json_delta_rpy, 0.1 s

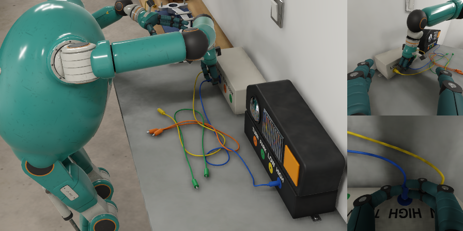R 522 49 33, 14 1 -99, -5 100 0, 5, tips 0 -12 129, 12 8 129, -12 11 130. L 411 195 177, 64 -74 -22, -76 -65 -2, 126, tips 0 75 145, 12 -74 147, -12 -74 147. Base. Camera 42 -1700 1097, 15 82 -55, 98 -21 -4

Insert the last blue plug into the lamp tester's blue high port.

{"right": {"position": {"x": 3.2, "y": -0.1, "z": 0.2}, "grip": 0.00}, "base": {"forward": -0.3, "left": 0.0, "turn_left": 0.0}}
